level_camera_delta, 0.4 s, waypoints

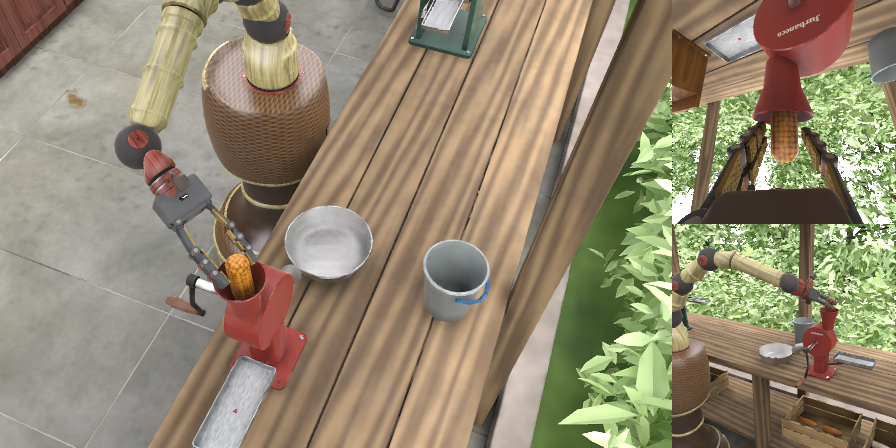R -187 973 621, 62 47 -63, 71 1 71, 56. Camera 2161, 0 81 59, 100 0 0

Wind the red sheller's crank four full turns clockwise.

R500500500501500500504
